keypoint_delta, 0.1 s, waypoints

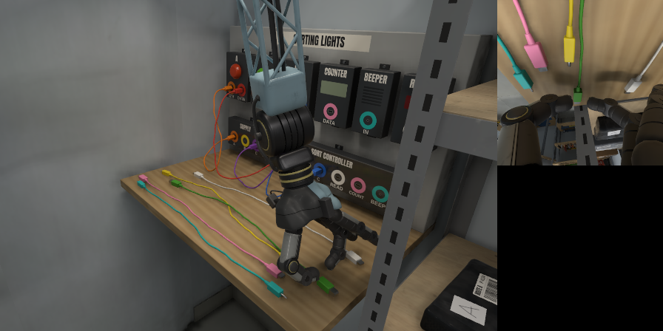R 149 418 470, 31 92 -24, 81 -12 58, 22, tips 0 -24 158, 30 123 158, 0 22 160, -30 125 157. Camera 447, 1 40 92, 100 -3 0

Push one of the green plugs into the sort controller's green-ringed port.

R500504501494501496502500499t500500500i500502499m500500500r500500500
